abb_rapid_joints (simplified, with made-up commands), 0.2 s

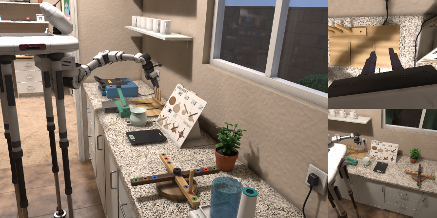R joints -32 108 83 102 96 84 -71, 791 -178 1094, 44 -1 -90, -1 -100 0, 33. Torso joints 669. Base. Camera -342 -1896 1626, 54 77 -33, 82 -56 4
MoveAbsJ [-32.4,107.6,82.5,102.2,95.9,84.4,-71.2], v10, fine, tool0;
g_MoveTo 32.6;
Set_torso [669.2];
Set_base [0.0,0.0,0.0];

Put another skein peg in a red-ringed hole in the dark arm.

MoveAbsJ [-34.1,106.7,83.0,100.9,96.4,83.4,-68.3], v150, fine, tool0;
Set_base [0.0,-0.2,0.0];
